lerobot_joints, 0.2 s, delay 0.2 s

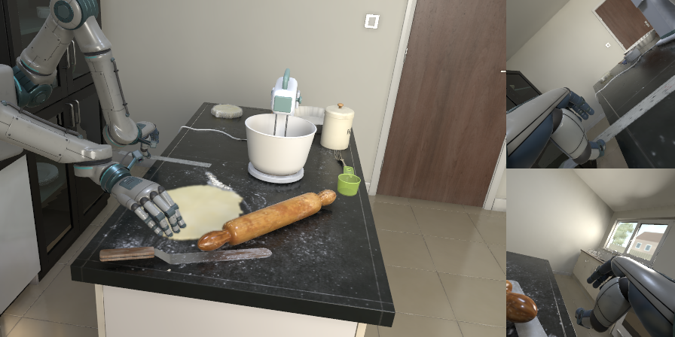R joints 119 10 47 90 19 70 -64, 702 4 113, 59 12 -80, 78 -33 53, 48, tips 15 16 122, 21 79 123, 5 79 123, -13 80 119, -28 81 107. L joints 147 1 -14 137 79 73 -34, 297 462 39, -15 48 -86, 22 -84 -50, 48, tips 15 -16 122, 21 -79 123, 4 -79 123, -13 -80 120, -27 -81 107. Torso joints 816. Camera 1179 -668 616, -38 83 -41, 89 44 8
{"right_j1.pos": 119.4, "right_j2.pos": 9.8, "right_j3.pos": 47.1, "right_j4.pos": 90.5, "right_j5.pos": 18.8, "right_j6.pos": 70.2, "right_j7.pos": -64.3, "right_grip.pos": 51, "right_thumb_x.pos": 15.2, "right_thumb_y.pos": 16.3, "right_thumb_z.pos": 122.3, "right_index_x.pos": 20.8, "right_index_y.pos": 79.4, "right_index_z.pos": 123.2, "right_middle_x.pos": 4.5, "right_middle_y.pos": 78.8, "right_middle_z.pos": 122.6, "right_ring_x.pos": -12.6, "right_ring_y.pos": 79.6, "right_ring_z.pos": 119.3, "right_little_x.pos": -27.6, "right_little_y.pos": 80.6, "right_little_z.pos": 106.7, "left_j1.pos": 147.0, "left_j2.pos": 1.4, "left_j3.pos": -13.9, "left_j4.pos": 136.6, "left_j5.pos": 79.0, "left_j6.pos": 73.1, "left_j7.pos": -34.4, "left_grip.pos": 52, "left_thumb_x.pos": 14.9, "left_thumb_y.pos": -16.1, "left_thumb_z.pos": 122.2, "left_index_x.pos": 20.9, "left_index_y.pos": -79.1, "left_index_z.pos": 122.8, "left_middle_x.pos": 4.0, "left_middle_y.pos": -79.2, "left_middle_z.pos": 123.0, "left_ring_x.pos": -12.6, "left_ring_y.pos": -79.7, "left_ring_z.pos": 119.7, "left_little_x.pos": -27.2, "left_little_y.pos": -81.1, "left_little_z.pos": 106.5, "t1.pos": 816.1}

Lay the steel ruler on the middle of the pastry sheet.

{"right_j1.pos": 119.4, "right_j2.pos": 9.8, "right_j3.pos": 47.1, "right_j4.pos": 90.6, "right_j5.pos": 18.7, "right_j6.pos": 70.2, "right_j7.pos": -64.2, "right_grip.pos": 52, "right_thumb_x.pos": 15.2, "right_thumb_y.pos": 16.3, "right_thumb_z.pos": 122.3, "right_index_x.pos": 21.7, "right_index_y.pos": 79.2, "right_index_z.pos": 123.3, "right_middle_x.pos": 4.5, "right_middle_y.pos": 78.7, "right_middle_z.pos": 122.6, "right_ring_x.pos": -12.6, "right_ring_y.pos": 80.0, "right_ring_z.pos": 119.4, "right_little_x.pos": -27.6, "right_little_y.pos": 80.8, "right_little_z.pos": 106.6, "left_j1.pos": 134.7, "left_j2.pos": -0.2, "left_j3.pos": -13.5, "left_j4.pos": 133.2, "left_j5.pos": 76.2, "left_j6.pos": 76.6, "left_j7.pos": -25.9, "left_grip.pos": 51, "left_thumb_x.pos": 15.0, "left_thumb_y.pos": -16.2, "left_thumb_z.pos": 122.3, "left_index_x.pos": 20.9, "left_index_y.pos": -79.2, "left_index_z.pos": 122.8, "left_middle_x.pos": 4.1, "left_middle_y.pos": -78.7, "left_middle_z.pos": 122.3, "left_ring_x.pos": -12.9, "left_ring_y.pos": -79.6, "left_ring_z.pos": 119.9, "left_little_x.pos": -27.2, "left_little_y.pos": -81.4, "left_little_z.pos": 106.8, "t1.pos": 816.1}
